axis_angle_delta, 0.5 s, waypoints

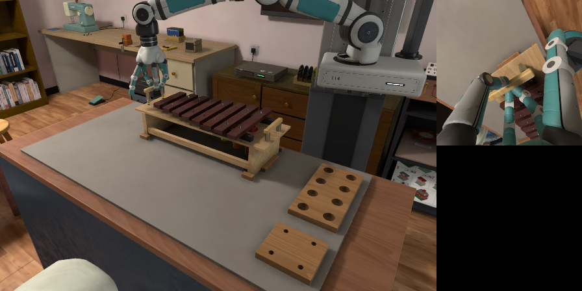R 325 -673 180, 0 4 -100, 23 97 4, 10, tips 0 -15 146, 99 -32 141, 7 10 145, -7 10 145, -89 -29 145. Base. Camera 1286 -54 571, -81 -31 -50, -36 93 0

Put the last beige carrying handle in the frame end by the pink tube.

position: 0.1 0.1 -0.5; rotation: -0.96 -0.21 0.18 0.1; gripper: 0.7; thumb: 0.0 2.8 -2.1; index: 0.2 0.0 -0.1; middle: -0.4 -2.2 -1.3; ring: 0.4 -2.0 -1.2; little: 0.0 0.0 0.0
base: 0.0 0.0 0.0
